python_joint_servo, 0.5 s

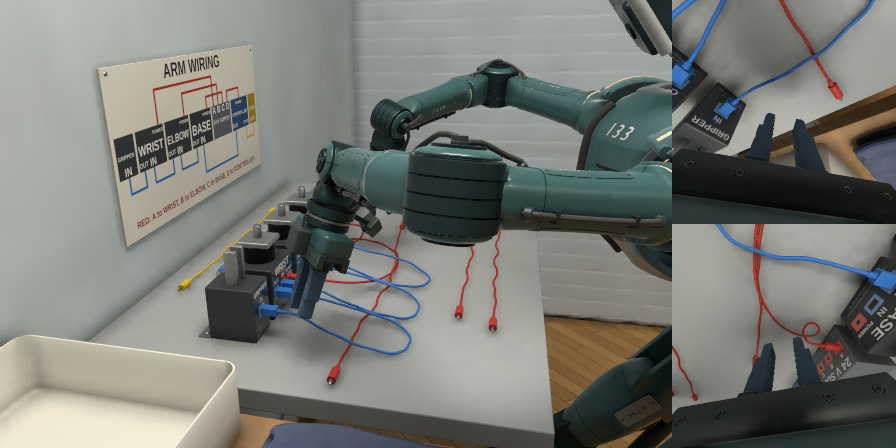R joints 103 40 -104 98 -98 92 -60, 509 -234 94, 16 -30 -94, 88 47 0, 24. L joints 103 36 -105 97 -101 85 -80, 534 196 86, 27 22 -94, -63 78 1, 24. Torso joints 296. Base. Camera 263 921 483, 27 -90 -34, -96 -27 -3
right.servo_j([1.804, 0.690, -1.823, 1.718, -1.712, 1.612, -1.053])
right.gripper.move(0.024)
left.servo_j([1.789, 0.620, -1.836, 1.685, -1.762, 1.479, -1.392])
left.gripper.move(0.024)
torso.move(0.296)
base.move(0.000, 0.000, 0.000)

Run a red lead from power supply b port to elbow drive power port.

right.servo_j([1.827, 0.830, -1.875, 1.709, -1.707, 1.628, -0.991])
left.servo_j([1.797, 0.654, -1.839, 1.734, -1.720, 1.601, -1.027])
torso.move(0.295)
